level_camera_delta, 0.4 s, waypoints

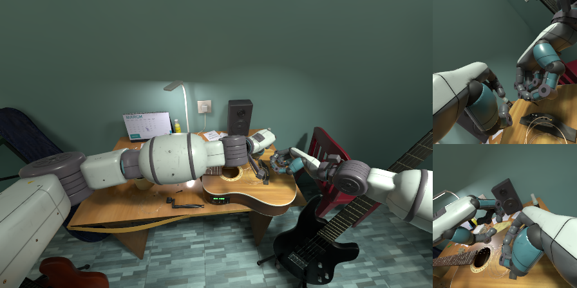R 219 477 433, -87 48 7, 11 4 99, 0, tips 24 47 133, 28 67 135, 9 55 81. L 197 451 492, 25 86 45, -68 49 -55, 7, tips 24 -39 133, 27 -78 135, 9 -55 93. Base. Head -6 40. Camera 635, 0 64 76, 100 0 0

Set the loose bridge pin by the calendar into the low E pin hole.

R497527503500500502500t500503499i500499499m500500503 L521503500506504502501i500500500m500500499 B500500500 E496500
